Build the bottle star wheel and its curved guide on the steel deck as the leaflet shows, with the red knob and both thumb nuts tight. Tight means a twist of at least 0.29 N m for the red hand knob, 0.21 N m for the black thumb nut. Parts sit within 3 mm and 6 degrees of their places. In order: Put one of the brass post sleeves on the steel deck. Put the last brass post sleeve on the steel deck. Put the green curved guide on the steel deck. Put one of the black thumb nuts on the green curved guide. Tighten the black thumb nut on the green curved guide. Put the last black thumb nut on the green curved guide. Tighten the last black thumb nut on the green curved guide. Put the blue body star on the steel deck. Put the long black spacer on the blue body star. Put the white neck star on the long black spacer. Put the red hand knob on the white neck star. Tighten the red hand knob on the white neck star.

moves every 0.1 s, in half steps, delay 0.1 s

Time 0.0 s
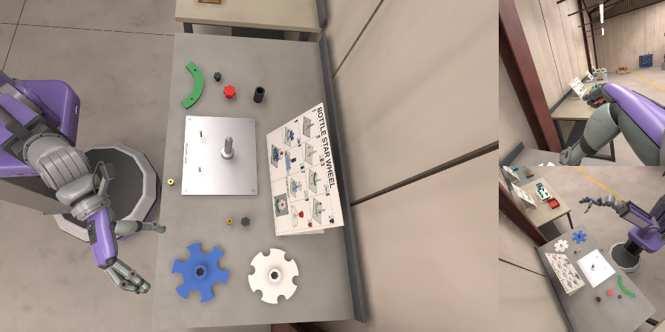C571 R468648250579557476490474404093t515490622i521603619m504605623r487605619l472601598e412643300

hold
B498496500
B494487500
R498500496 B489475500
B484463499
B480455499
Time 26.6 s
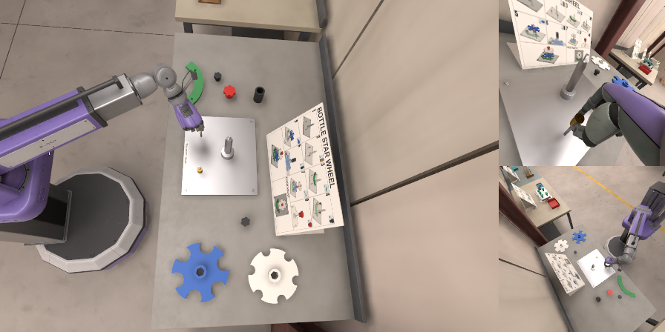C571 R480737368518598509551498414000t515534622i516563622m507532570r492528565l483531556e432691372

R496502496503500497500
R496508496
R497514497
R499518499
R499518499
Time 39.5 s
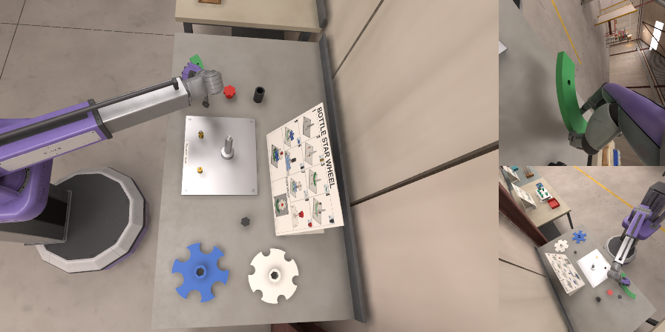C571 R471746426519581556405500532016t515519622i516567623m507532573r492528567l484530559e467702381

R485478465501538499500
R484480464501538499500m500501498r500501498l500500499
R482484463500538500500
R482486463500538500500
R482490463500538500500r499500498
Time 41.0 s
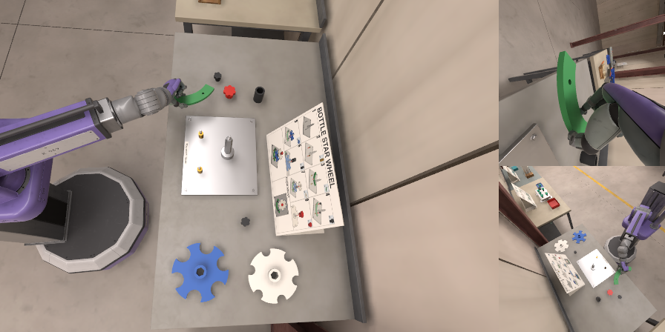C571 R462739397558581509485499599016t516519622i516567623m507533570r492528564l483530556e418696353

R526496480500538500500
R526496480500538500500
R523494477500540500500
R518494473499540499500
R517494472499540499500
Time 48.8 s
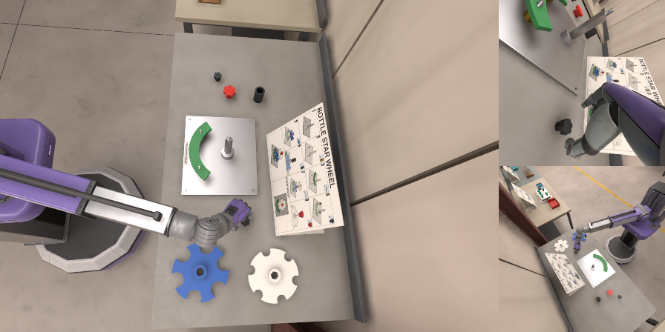C571 R520745285539591483540500592040t515507622i515587623m506536587r491532579l482532570e468698273

hold
hold
R505516497t500503500i500496501
R514534496t500504500
R518540495i500496500
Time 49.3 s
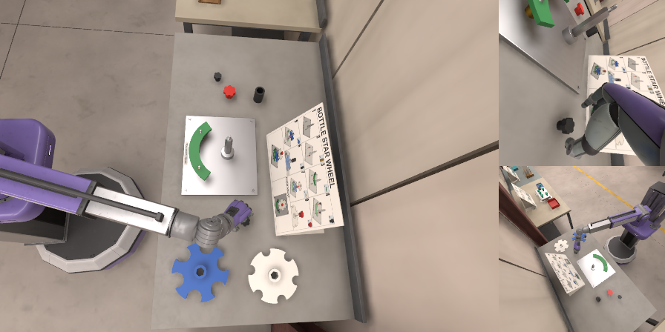C571 R521748284539591483540500592038t515508622i515585623m506536587r491532579l482532570e469700272

R517538493
R511530494
R507522495t500501500
R503510497i500496501m500500499r500500499
Rt500501500i499500500m501500500
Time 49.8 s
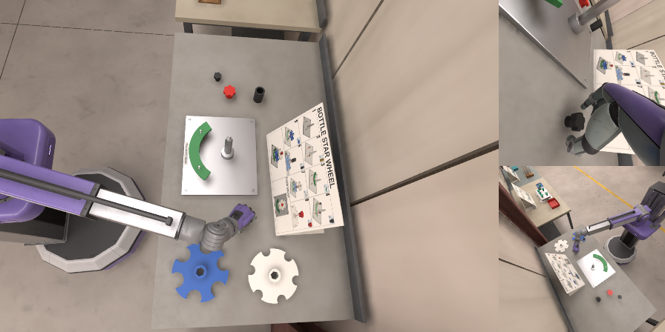C571 R525757283539591483540500592033t515511622i515582623m506536587r491532579l482532570e473708271

Rt500501500i500501500m501500500
Rm500500501
Rt500501500i500501500m499500500
Rt500504500i500497500
Rt500507500i500493500
Rt500510500i500491500
Rt500509500i500491500
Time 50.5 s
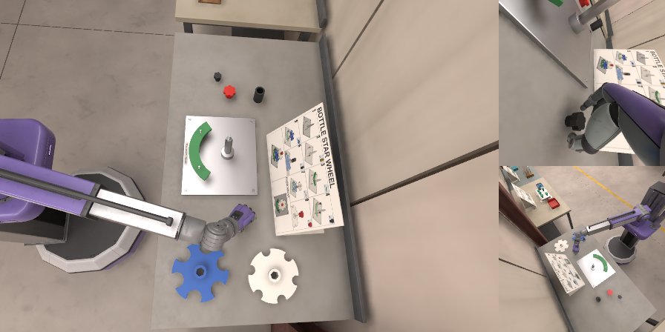C571 R525757283539591483540500592025t515517622i515578623m506536587r491532578l482532570e473708271

Ri500491500
Ri500490499
Rt500504499
Rt500501500i500499500
Rt501506498i501496499m500500499r500499498
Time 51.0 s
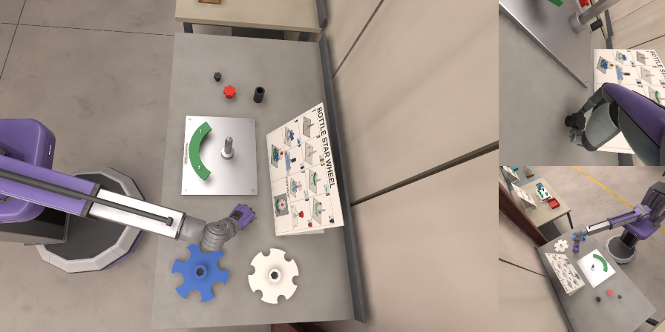C571 R525757283539591483540500592013t515523622i515567623m506536587r491532578l482532570e473708271

Rt501511497i501490498m501498496r500499496l501499497
Rt501514496i502486497l502499496
Rm500498496r500499496
Rm500498496r500499496l502500496
Rm500498496r500499496l501499496
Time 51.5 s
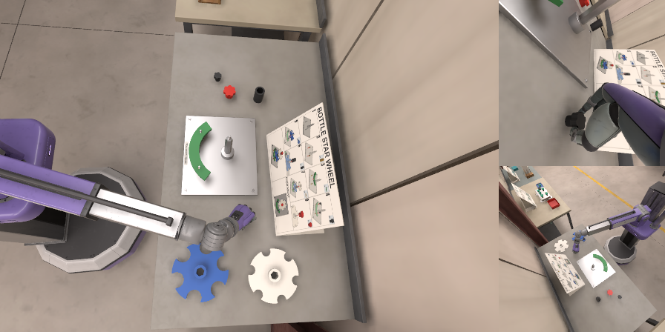C571 R525757283539591483540500592010t515525622i516566623m506534582r491531575l483531566e473708271

Rm500499496r500499496l501499496
Rm500499496r500499496l501499496
R499494501m500499496r500499496
R497478503m500499496r500499496l500500498
R491458508m500499496r500499496l500501498
R472448526501490499500
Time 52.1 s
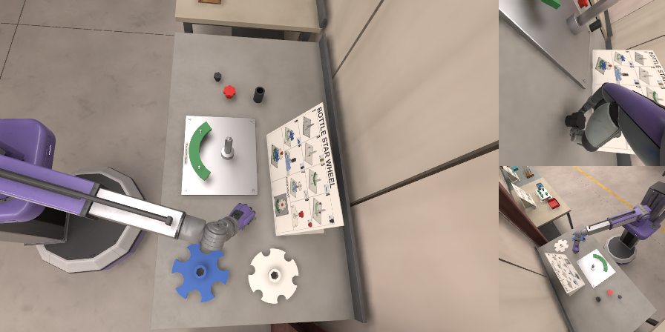C571 R525754283539591483540500592009t515525622i516566623m507532575r492529569l484530559e473707271

R454448545501478499500m500500496r500500496l500501499
R442456559500470500500
R437462565499464501500
R433468566500464500500m500500498r500500497l501500500
R433470569501464501500
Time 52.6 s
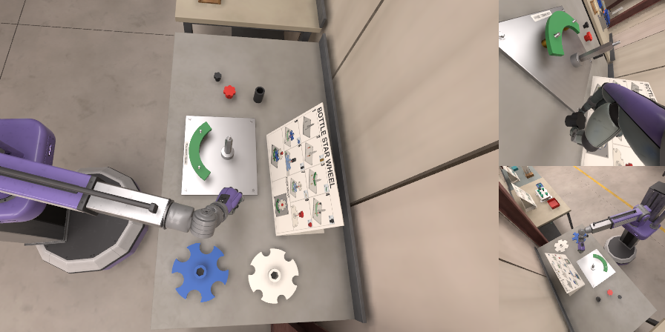C571 R512743297542590492518501598009t515525622i516566623m507532571r492528566l483531557e465697278

R432472570501464501500
R433476569501464501500
R432476570501462501500
R434478567499464501500
R437482565499466501500
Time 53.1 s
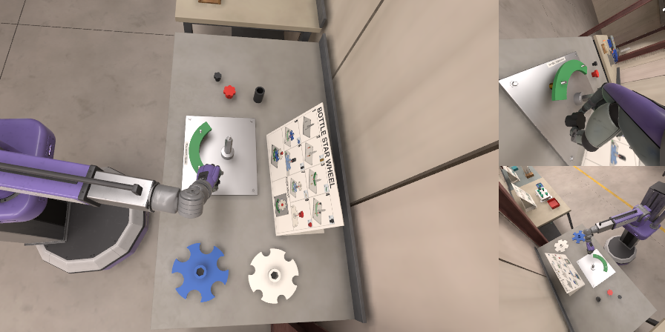C571 R494736316543590506485501599009t515525622i516566623m507532570r492528565l483531557e456691289

R442486559501470501500
R451492552501472501500
R460500542501478501500
R475512526501486501500
R488520511
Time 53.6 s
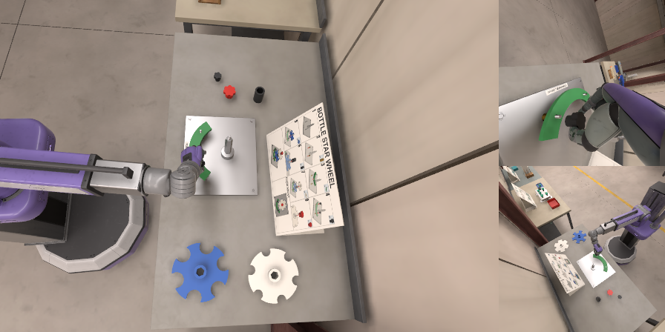C571 R481734331540590516462501592009t515525622i516566623m507532570r492528565l483531556e450689300

R495514503
hold
R499500499500498500500
hold
hold
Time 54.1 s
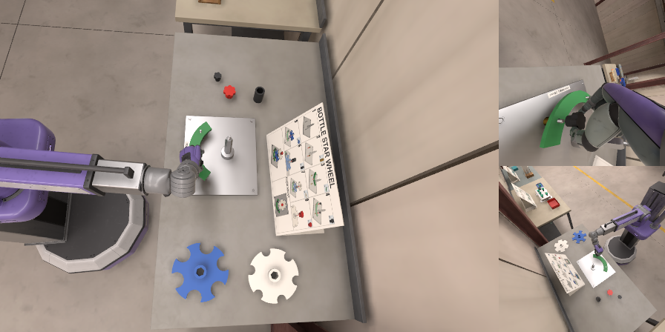C571 R480737332539590517460501592009t515525622i516566623m507532570r492528565l483531556e449691301

hold
R499500499
R497502497
R498504496499500501500
R498506496
R499508499
